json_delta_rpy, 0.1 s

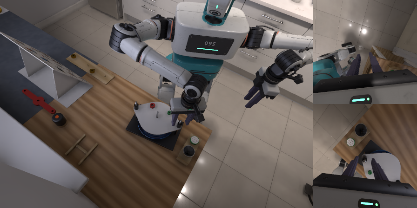R 467 -105 953, 0 0 -100, 15 -99 0, 52. L 351 209 997, 0 -1 -100, 100 -8 0, 34. Base. Camera 826 -250 1647, -54 4 -84, -6 99 8

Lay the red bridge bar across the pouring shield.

{"right": {"position": {"x": -0.3, "y": -10.0, "z": 19.1}, "rotation": {"roll": 0.2, "pitch": -1.5, "yaw": -5.3}}}
